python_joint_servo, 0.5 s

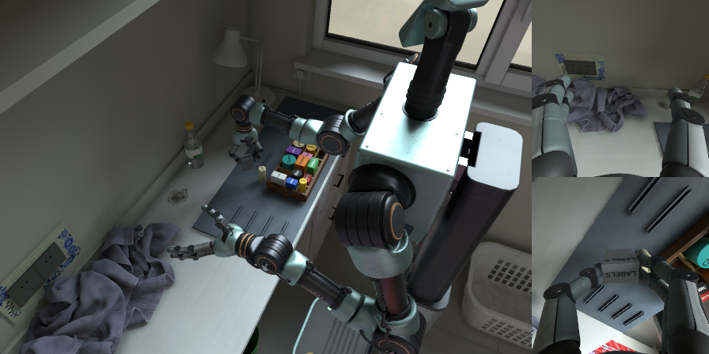R joints 31 -1 64 -1 -95 135, 582 -229 126, 1 0 -100, -71 -71 -1, 41, tips 0 -29 145, 12 29 147, -12 29 146. L joints -29 6 138 -3 -30 98, 482 248 354, 98 0 -19, 0 -100 0, 126, tips 0 75 145, 12 -74 147, -12 -74 147. Torso joints 850. Base. Camera 48 699 1210, 29 -60 -74, -90 -43 -1
right.servo_j([0.545, -0.016, 1.123, -0.010, -1.661, 2.364])
right.gripper.move(0.041)
right.move_thumb(0.000, -0.029, 0.145)
right.move_index(0.012, 0.029, 0.147)
right.move_middle(-0.012, 0.029, 0.146)
left.servo_j([-0.504, 0.099, 2.407, -0.054, -0.525, 1.714])
left.gripper.move(0.126)
left.move_thumb(0.000, 0.075, 0.145)
left.move_index(0.012, -0.074, 0.147)
left.move_middle(-0.012, -0.074, 0.147)
torso.move(0.850)
base.move(0.000, 0.000, 0.000)

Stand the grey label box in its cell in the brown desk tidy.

right.servo_j([0.285, 0.201, 1.568, 0.198, -1.852, 2.060])
right.gripper.move(0.026)
right.move_thumb(0.000, -0.019, 0.143)
right.move_index(0.012, 0.020, 0.145)
right.move_middle(-0.012, 0.020, 0.145)
left.servo_j([-0.504, 0.098, 2.407, -0.054, -0.525, 1.712])
